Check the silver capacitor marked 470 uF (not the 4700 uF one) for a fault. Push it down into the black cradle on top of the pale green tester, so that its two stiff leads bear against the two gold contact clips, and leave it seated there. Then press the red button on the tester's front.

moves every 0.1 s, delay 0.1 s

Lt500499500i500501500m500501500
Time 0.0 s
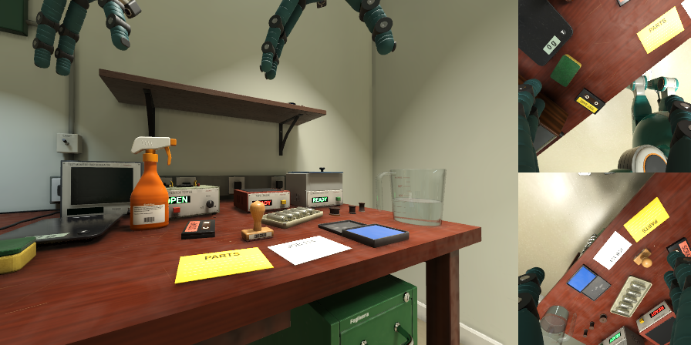C500 R523459314500600501407499536126t500425646i512574647m488574647e580422271 L441457315500600500594501465126t500575645i512426647m488426647e389421267

L504503502500498499500t500491500i500509500m500509500e498503504
L509508504501495496500t500488500i500512500m500512500e495509511
L516513507501492492500t500489500i500511500m500511500e492513513
L521518510502491488500t500491500i500511500m500511500
L527522513502489484500t500493500i500511500m500511500
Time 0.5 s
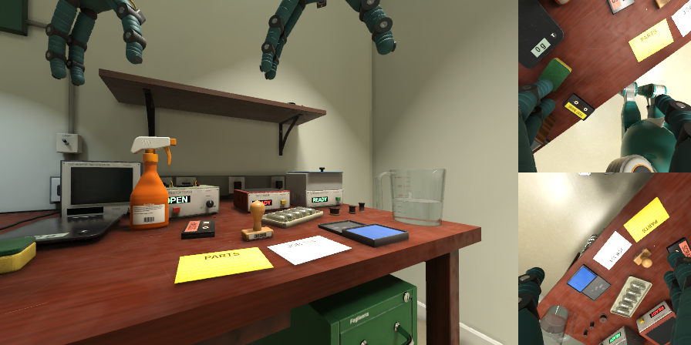C500 R523459314500600501407499536126t500425646i512574647m488574647e580422271 L448462318510599502596491475105t500562646i512440647m488440647e386426272

L531524516502487480500t500494500i500511500m500511500
L533525519501487477500t500494500i500511500m500511500
L532525521500487475500t500494500i500511500m500511500
L532524523499487475500t500493500i500511500m500511500
L532523524499488476500t500492500i500511500m500511500
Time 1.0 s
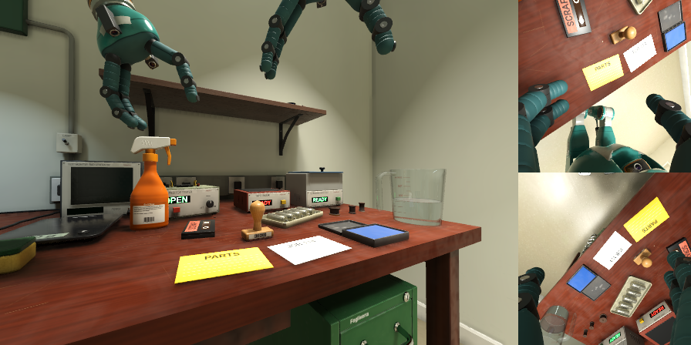C500 R522459314500600501407499536126t500425646i512574647m488574647e580422271 L466475329548587509587452498079t500552646i512456647m488456647e381436276

L532523526498488478500t500491500i500512500m500512500
L532522527496489481500t500491500i500512500m500512500
L531521529495489485500t500491500i500512500m500512500
L531520530494490490500t500491500i500513500m500513500
L531519530492491495500t500489500i500512500m500512500e512561556
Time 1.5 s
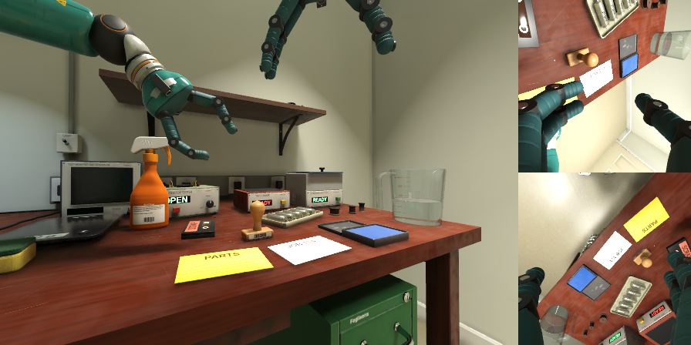C500 R522459314500600501407499536126t500425646i512574647m488574647e580422272 L483486344570569515567428519049t500539646i512473647m488473647e381449292

L531518532491491500500t500488500i500506500m500506500e524561558
L532517534491491506500t500487499i500505499m500505499
L532517533491491511500t500487499
L532519533491490515500t500496499i500505499m500505499
L530519534491490519500t500489496i500511497m500511497
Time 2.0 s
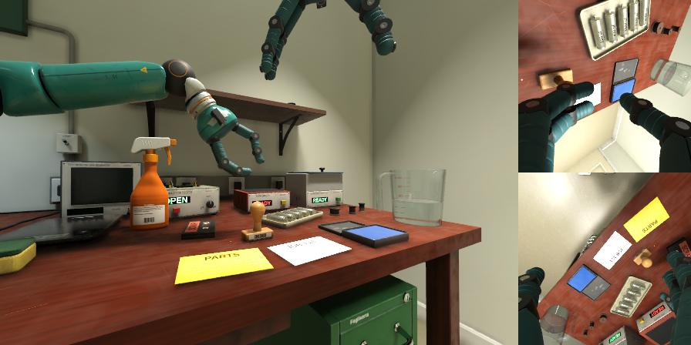C500 R523459314500600501407499536126t500425646i512574647m488574647e580422271 L500496361559580513570442542024t500523645i512482646m488482646e403473321

L529519534491490522500t500497500i500501500m500501500
L528521534491489523500t500489497i500505498m500505498
L526523532493489523500t500501502i500494502m500494502e573485519
L523524529494489522500e573486511
L520522526496490521500
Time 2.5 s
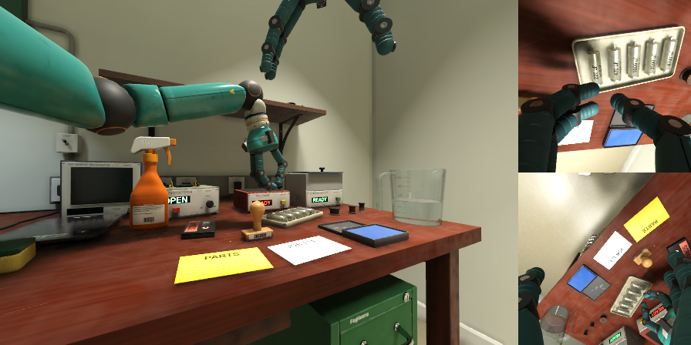C500 R523459314500600501407499536126t500425646i512574647m488574647e580422272 L514507378521598506575480563016t500517645i512484646m488484646e442469334

L517522521497492518500
L512518515498494513500
L507514510499497509500
L503508506500499506500
hold
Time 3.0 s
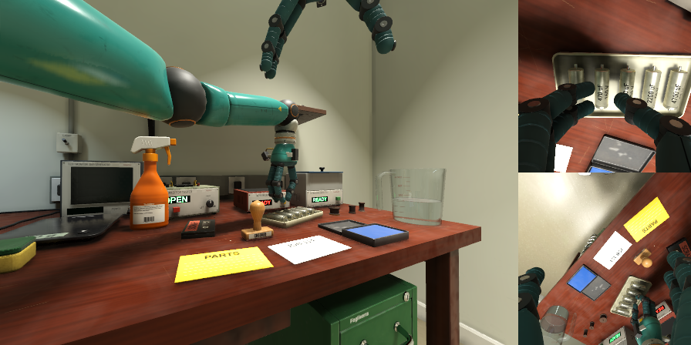C500 R523459314500600501407499536126t500425646i512574647m488574647e580422272 L519516385498600502572500570020t500519645i512482647m488482647e469468331

hold
hold
hold
L497514500498499501500
L495526500496498502500
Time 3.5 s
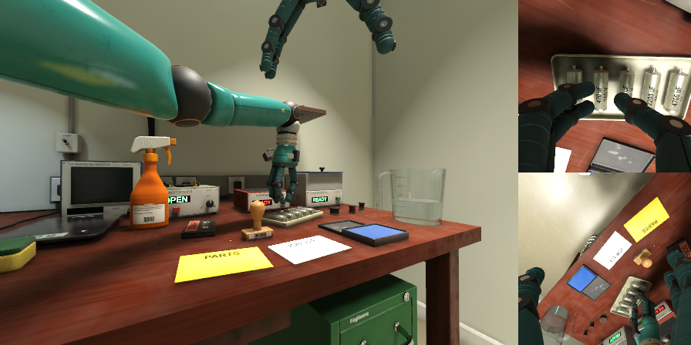C500 R523459314500600501407499536126t500425646i512574647m488574647e580422272 L519518385497600501571501570020t500519645i512482647m488482647e470469331

L497525498497498502500
L502514497
L504507496
L505506496
L504505496
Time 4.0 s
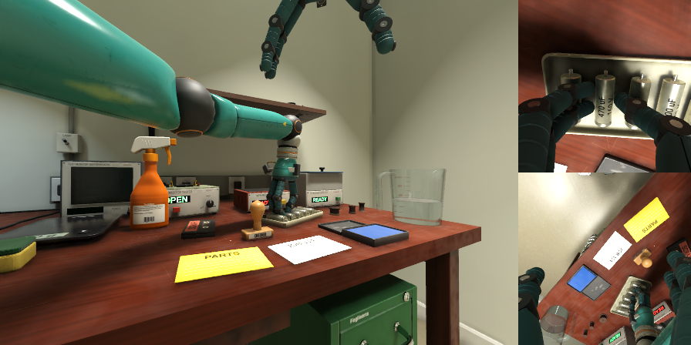C500 R523459314500600501407499536126t500425646i512574647m488574647e580422272 L519526384495600499570505571020t500519645i512482647m488482647e471473331

L504503496
hold
L501500499
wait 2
L500499500t500496500i500505500m500505500
Lt500495500i500506500m500506500
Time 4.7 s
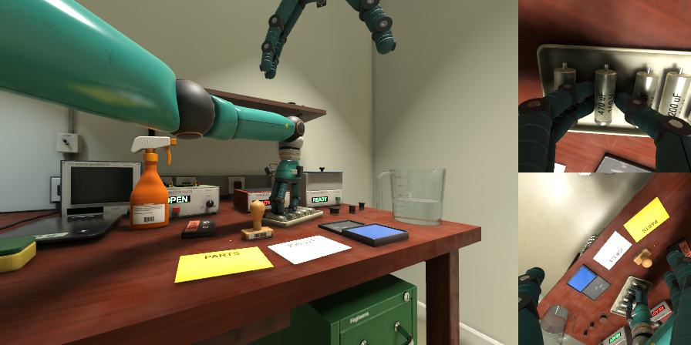C500 R523459314500600501407499536126t500425646i512574647m488574647e580422272 L521527382495600499570505571020t500519645i512482647m488482647e471473331

L500499500
L500498500t500495498i500504498m500504498
L500490500t500486493i500510495m500510495
L499481500500501500500t500478489i500516492m500516492
L494471501500509500500t500477488i500518492m500518492
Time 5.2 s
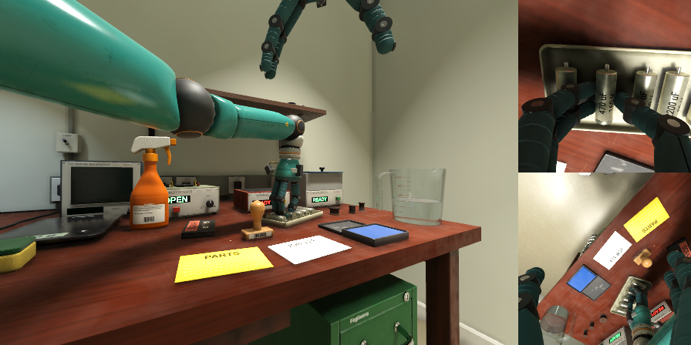C500 R523459314500600501407499536126t500425646i512574647m488574647e580422271 L520524382495600499570505571015t500517645i512484647m488484647e471471330

L488464501500517500500
L475462501499524500500t500478489
L463465502499527500500
L454473503499528500500
L449480504499529500500
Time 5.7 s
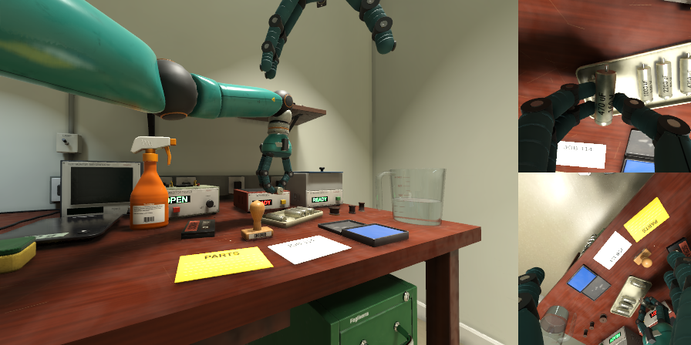C500 R523459314500600501407499536126t500425646i512574647m488574647e580422272 L508506383495600501592504540014t500516645i512485646m488485646e455462333

L447487505499528500500
L446490505499528500500
L445493506499529500500
L445495508499529500500
L445497510499528500500
